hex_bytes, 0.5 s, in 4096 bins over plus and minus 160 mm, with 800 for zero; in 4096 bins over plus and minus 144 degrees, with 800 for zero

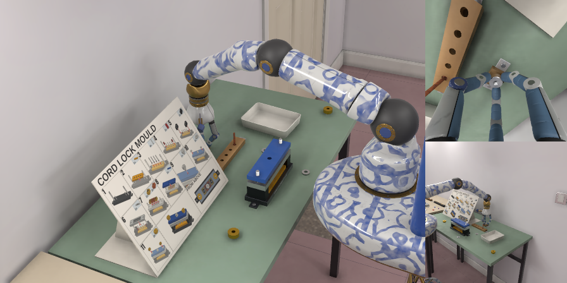R -95 1176 1674, 0 100 0, -89 0 45, 24, tips 0 -19 147, 17 9 147, -18 11 147. Base. Camera 1209, -3 57 82, 100 5 0

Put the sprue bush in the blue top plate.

800800800800800800F588008587D07707AF7BB8A779A7B7800800800
